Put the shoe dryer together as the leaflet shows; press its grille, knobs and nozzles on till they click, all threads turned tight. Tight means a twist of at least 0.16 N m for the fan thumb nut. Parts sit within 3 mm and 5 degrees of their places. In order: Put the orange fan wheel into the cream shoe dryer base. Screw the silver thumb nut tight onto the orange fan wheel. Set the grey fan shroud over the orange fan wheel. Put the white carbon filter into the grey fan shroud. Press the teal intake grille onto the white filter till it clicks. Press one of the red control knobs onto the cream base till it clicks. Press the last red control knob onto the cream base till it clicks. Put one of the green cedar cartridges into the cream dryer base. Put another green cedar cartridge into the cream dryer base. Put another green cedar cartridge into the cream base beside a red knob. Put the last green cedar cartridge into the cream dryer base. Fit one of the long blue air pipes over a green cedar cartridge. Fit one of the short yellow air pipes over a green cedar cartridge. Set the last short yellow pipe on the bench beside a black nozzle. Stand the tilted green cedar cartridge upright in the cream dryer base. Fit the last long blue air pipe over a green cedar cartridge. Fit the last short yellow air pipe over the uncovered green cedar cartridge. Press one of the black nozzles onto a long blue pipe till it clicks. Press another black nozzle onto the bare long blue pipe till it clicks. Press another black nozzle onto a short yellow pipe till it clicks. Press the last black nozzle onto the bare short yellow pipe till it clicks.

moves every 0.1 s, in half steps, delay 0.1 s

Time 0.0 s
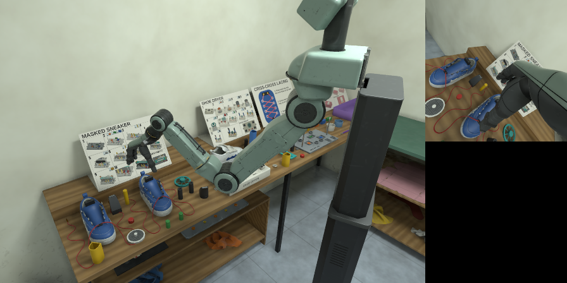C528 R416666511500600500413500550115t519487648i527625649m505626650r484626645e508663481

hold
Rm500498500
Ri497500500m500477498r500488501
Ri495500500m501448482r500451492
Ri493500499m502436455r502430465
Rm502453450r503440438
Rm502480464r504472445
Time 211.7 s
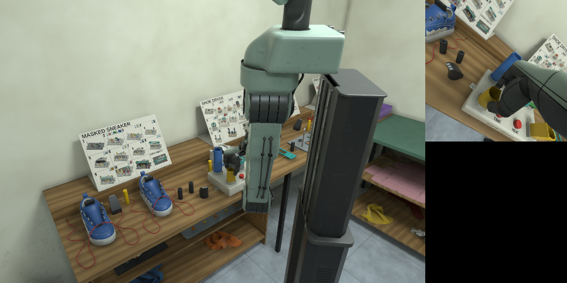C528 R517704556500600501439499579019t520529648i521581650m508554576r487552567e532664450

R495438496
R477432481
R454446461
R433468446
R420488436
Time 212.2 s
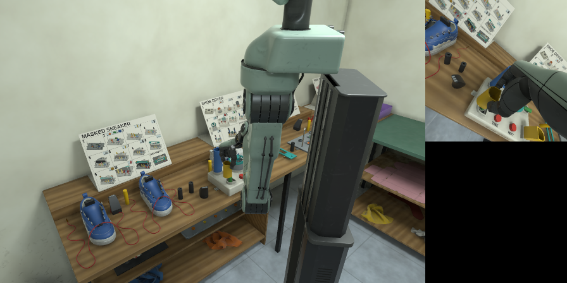C528 R510691550500600502439499579019t520529648i521581650m508554576r487552567e531664449

R417498434
R417500434
R418506432
R420514434
R423530439
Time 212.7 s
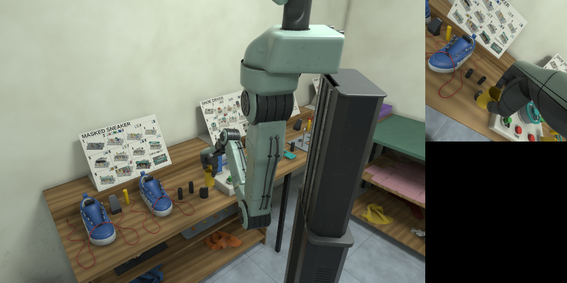C528 R487691531501600501439499579019t520529648i521581650m508554576r487552567e528666434

R430548443
R444570454
R458584466
R475578479
R490564493
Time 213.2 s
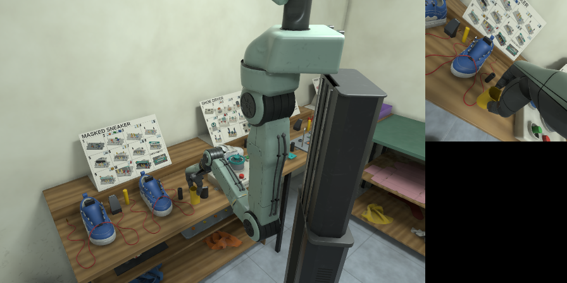C528 R471708518501600501439500579019t520529648i521581650m508554576r487552567e532666423

R498546499
R500532500
R500518500
R501510498
R501506498
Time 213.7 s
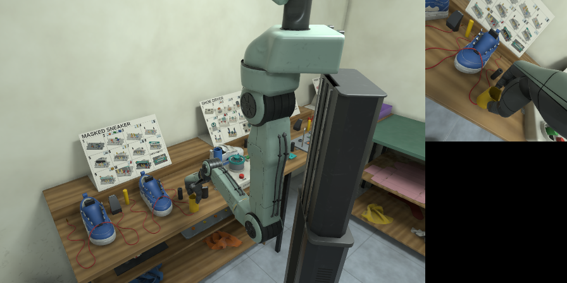C528 R471717518500600501439499579019t520529648i521581650m508554576r487552567e533666421

hold
hold
hold
hold
hold
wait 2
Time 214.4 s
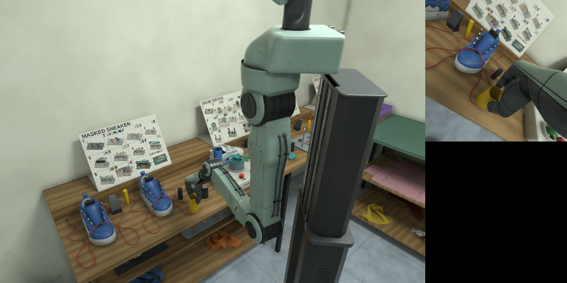C528 R471718518500600501439499579019t520529648i521581650m508554576r487552567e533666420

hold
hold
hold
hold
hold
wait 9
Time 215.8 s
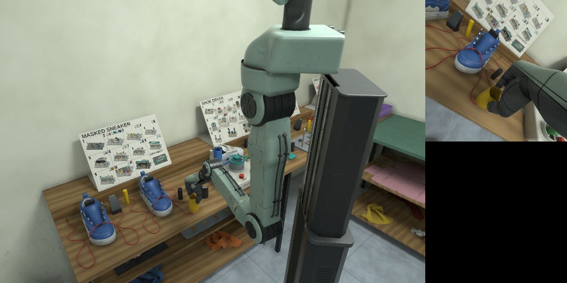C528 R471718518500600501439499579019t520529648i521581650m508554576r487552567e533666420

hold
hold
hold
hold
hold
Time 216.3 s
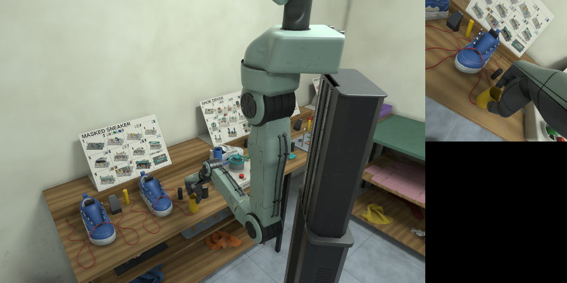C528 R471718518500600501439499579019t520529648i521581650m508554576r487552567e533666420

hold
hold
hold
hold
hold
